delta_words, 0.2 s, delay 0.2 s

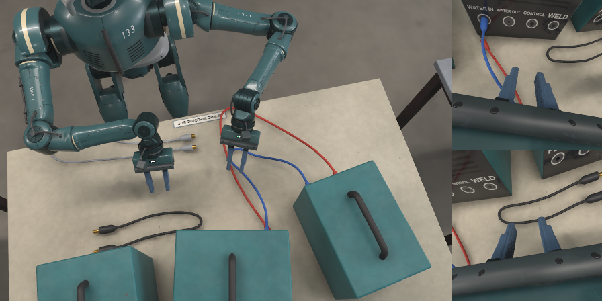R -217 1152 326, 7 78 -62, -99 0 -12, 36. L 11 1150 389, -15 68 -71, -98 1 22, 28. Base. Camera 1323, -2 93 36, 100 2 0

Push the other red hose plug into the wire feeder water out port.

R right 0 L left 5 down 3 away 91 tipaway 1 cw 7
